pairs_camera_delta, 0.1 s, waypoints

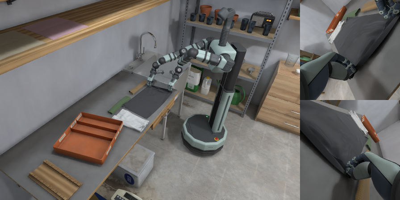R 10 -145 2074, -3 78 62, -54 51 -67, 0, tips 12 41 101, 17 48 105, 2 48 104, -11 45 102. L 192 -99 1988, -1 78 62, 62 -48 62, 0, tips 14 -39 101, 18 -49 106, 4 -46 104, -10 -42 102. Base. Camera 2039, 3 -78 -62

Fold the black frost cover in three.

R: position x=+2 y=+3 z=+2 rotation rx=+0.0 ry=+0.0 rz=-0.3 thumb thumb_x=+5 thumb_y=+23 thumb_z=-15 index index_x=-1 index_y=-20 index_z=-9 middle middle_x=+1 middle_y=-7 middle_z=-3 ring ring_x=+0 ring_y=+0 ring_z=+0 | L: position x=-1 y=+0 z=-1 rotation rx=+0.0 ry=+0.0 rz=-0.1 thumb thumb_x=+3 thumb_y=-25 thumb_z=-15 index index_x=-1 index_y=+22 index_z=-11 middle middle_x=+0 middle_y=+8 middle_z=-4 ring ring_x=+0 ring_y=+0 ring_z=+0 | base forward=+0 left=-1 turn_left=+0.0
